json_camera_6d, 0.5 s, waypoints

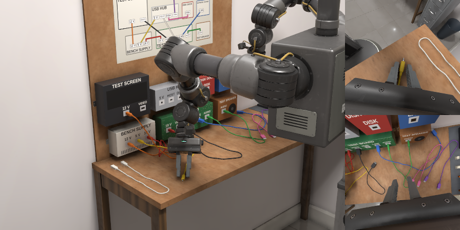R 292 -114 1922, -16 85 50, 70 -26 67, 26. L 36 198 1663, -5 97 -25, -99 -2 13, 21. Base. Camera 780, -2 -94 -35
{"right": {"position": [0.292, -0.114, 1.922], "rotation": [-0.699, -0.458, 0.549, 0.696, -0.260, 0.670], "gripper": 0.026}, "left": {"position": [0.036, 0.198, 1.663], "rotation": [-0.120, -0.254, -0.960, -0.991, -0.020, 0.129], "gripper": 0.021}, "base": [0.000, 0.000, 0.000]}

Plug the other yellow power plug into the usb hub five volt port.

{"right": {"position": [0.292, -0.114, 1.922], "rotation": [-0.699, -0.458, 0.549, 0.696, -0.260, 0.670], "gripper": 0.026}, "left": {"position": [0.037, 0.203, 1.665], "rotation": [-0.119, -0.253, -0.960, -0.991, -0.020, 0.129], "gripper": 0.010}, "base": [0.000, 0.000, 0.000]}
